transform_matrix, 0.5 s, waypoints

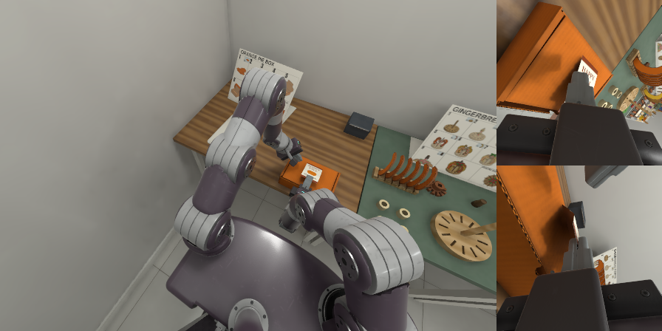R 475 3 109, 100 -1 -8, 8 0 100, 0. L 534 81 141, 40 -49 -78, 45 -63 63, 0. Base. Camera 4 36 836, 46 27 -84, 50 -87 0
right matrix: 0.005 0.081 0.997 0.475 1.000 0.005 -0.005 0.003 -0.005 0.997 -0.081 0.109; gripper: 0.000
left matrix: 0.798 0.452 0.398 0.534 0.602 -0.630 -0.491 0.081 0.029 0.631 -0.775 0.141; gripper: 0.000
base: 0.000 0.000 0.000

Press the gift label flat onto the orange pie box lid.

right matrix: 0.004 0.083 0.997 0.472 1.000 0.005 -0.005 0.003 -0.005 0.997 -0.083 0.093
left matrix: 0.803 0.440 0.402 0.565 0.595 -0.632 -0.497 0.013 0.035 0.638 -0.769 0.117
